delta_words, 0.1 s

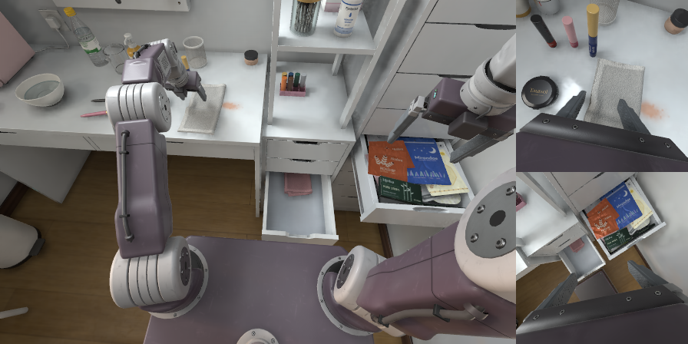R 337 371 290, 7 98 16, 91 0 -41, 110. L -239 581 683, 3 89 45, 100 0 -8, 70. Camera 1375, 0 85 52, 100 0 0

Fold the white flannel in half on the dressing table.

R right 0 tipaway 0 L left 6 down 1 near 23 tipaway 2 close 16
